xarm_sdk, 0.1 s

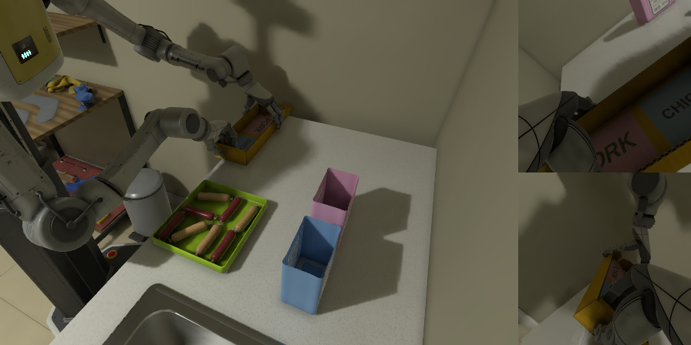R 519 45 30, 25 8 -97, 47 86 19, 8, tips 17 41 132, 25 65 134, 6 65 134, -11 65 131. L 650 226 21, 0 0 -100, -87 50 0, 104, tips 9 11 130, 24 -122 129, 6 -117 132, -11 -118 128. Base. Camera 575 -757 607, 5 77 -64, 100 -8 -1
right.set_servo_cartesian([519.0, 44.8, 29.9, 168.8, 10.3, 149.6])
right.set_gripper_position(68)
right.move_thumb(17.1, 40.6, 132.0)
right.move_index(24.5, 64.9, 134.4)
right.move_middle(6.4, 65.3, 134.1)
right.move_ring(-11.4, 65.4, 130.5)
left.set_servo_cartesian([650.3, 226.2, 21.3, 179.8, 0.2, -119.8])
left.set_gripper_position(850)
left.move_thumb(8.8, 11.1, 130.5)
left.move_index(23.6, -122.1, 128.7)
left.move_middle(6.2, -117.5, 131.7)
left.move_ring(-10.9, -118.4, 127.7)
base.move(0.0, 0.0, 0.0)

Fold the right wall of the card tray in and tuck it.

right.set_servo_cartesian([520.2, 45.8, 30.6, 168.7, 10.3, 149.5])
right.set_gripper_position(4)
right.move_thumb(17.1, 57.6, 125.5)
right.move_index(23.5, 56.6, 131.6)
right.move_middle(6.4, 61.9, 133.1)
right.move_ring(-11.4, 63.8, 130.6)
left.set_servo_cartesian([648.2, 225.7, 9.3, 180.0, 0.2, -120.0])
left.set_gripper_position(814)
left.move_thumb(7.9, -4.6, 133.5)
left.move_index(23.8, -108.5, 133.7)
left.move_middle(6.2, -112.6, 132.6)
left.move_ring(-11.0, -117.8, 128.3)
base.move(0.1, 0.0, 0.0)
